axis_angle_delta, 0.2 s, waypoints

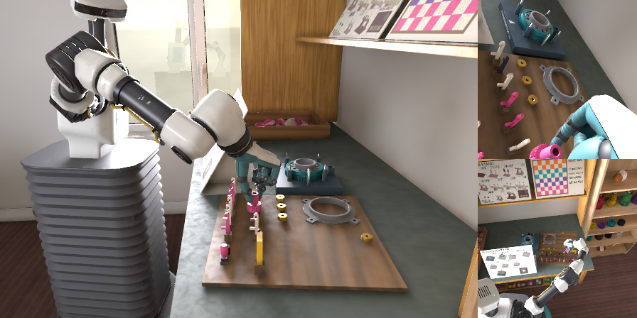R 576 -435 145, 0 0 -100, 67 74 0, 4, tips 15 35 124, 15 61 125, 7 45 63, -10 43 55, -22 42 51. Base. Camera 619 -1115 477, -10 93 -34, 99 11 -2

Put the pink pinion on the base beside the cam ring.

position: 0.0 0.1 -0.1; rotation: 0.74 0.66 0.14 0.4; gripper: 0.0; thumb: 0.1 1.2 -0.4; index: 0.2 -1.2 -0.4; middle: 0.0 0.0 0.0; ring: 0.0 0.0 0.0; little: 0.0 0.0 0.0
base: 0.0 -1.0 2.8
